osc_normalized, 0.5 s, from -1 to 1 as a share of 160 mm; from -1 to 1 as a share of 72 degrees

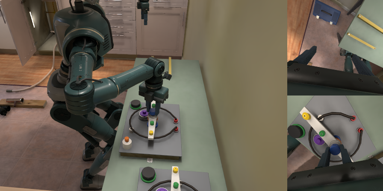R 304 -375 122, 0 0 -100, 77 -64 0, 29. L 386 402 250, 0 0 -100, 0 -100 0, 110. Base. Camera 155 -1099 741, 12 80 -59, 99 -15 0

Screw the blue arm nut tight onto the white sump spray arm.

[0.000, 0.000, 0.021, 0.000, 0.001, 0.239, 0.26, 0.000, 0.000, 0.000, 0.000, 0.000, 0.000, -1.00, 0.000, 0.000, 0.000]
